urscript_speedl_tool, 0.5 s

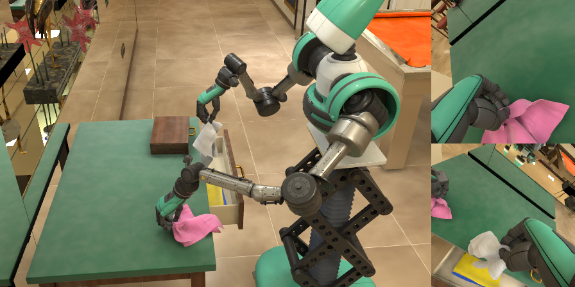R -18 763 1369, 9 99 -6, -99 9 -9, 0, tips 13 50 120, 18 59 126, 3 56 125, -12 51 121, -28 53 109. L -137 971 1084, 16 98 9, 98 -17 7, 2, tips 16 -43 122, 22 -60 125, 4 -60 125, -13 -60 122, -28 -62 110. Base. Camera 1806, 0 53 85, 100 0 0

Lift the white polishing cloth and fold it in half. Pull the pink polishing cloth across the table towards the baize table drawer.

speedl(in_tool([0.000, 0.000, 0.000, 0.00, 0.00, 0.00]), a=5) # right
rq_move(255) # right
set_thumb([0.000, 0.000, 0.000]) # right
set_index([0.000, 0.000, 0.000]) # right
set_middle([0.000, 0.000, 0.000]) # right
set_ring([0.000, 0.000, 0.000]) # right
set_little([0.000, 0.000, 0.000]) # right
speedl(in_tool([0.005, 0.005, -0.049, 0.05, 0.00, 0.02]), a=5) # left
rq_move(180) # left
set_thumb([0.000, 0.022, 0.000]) # left
set_index([-0.002, -0.021, -0.001]) # left
set_middle([0.000, -0.022, 0.000]) # left
set_ring([0.000, -0.022, 0.001]) # left
set_little([0.001, -0.021, 0.000]) # left
set_base([0.000, 0.000, 0.000])
